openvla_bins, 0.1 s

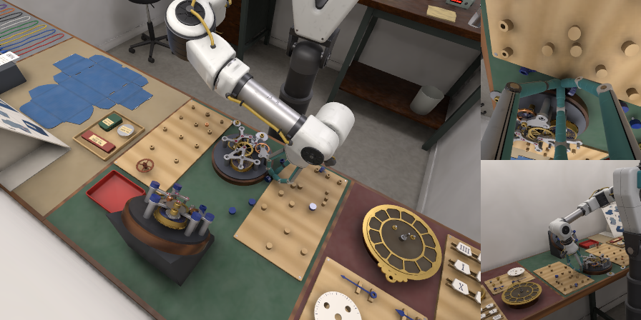R 106 42 819, -30 40 86, -69 53 -49, 0, tips 0 -6 200, 5 3 200, -5 3 201. Camera 1547, 8 -61 -79

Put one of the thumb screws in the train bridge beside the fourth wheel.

126 129 127 128 128 128 0 128 128 128 128 128 128 128 128 128
